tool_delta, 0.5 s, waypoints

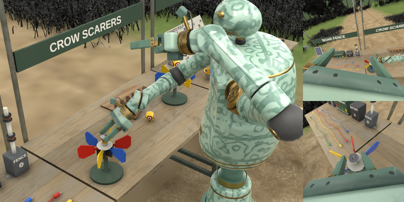R -196 1014 1437, -71 63 -30, -39 0 92, 46. L -13 485 1130, -82 32 47, 57 42 71, 110. Base. Camera 1221, 0 51 86, 100 0 0

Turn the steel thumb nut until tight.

R497500505500433500500 L500500500 B500500500
